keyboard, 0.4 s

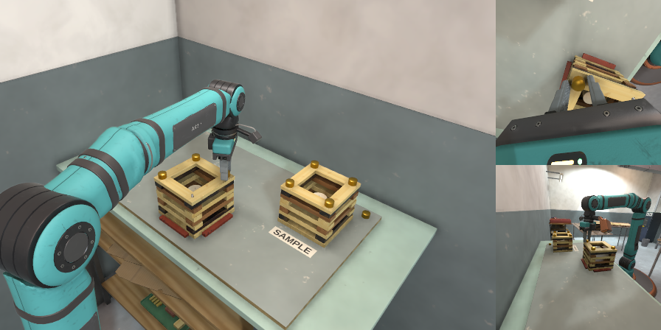R -47 626 877, 0 100 0, -15 0 -99, 34. Base. Camera 789, 1 57 82, 100 -2 0

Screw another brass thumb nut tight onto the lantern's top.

> s1 x34
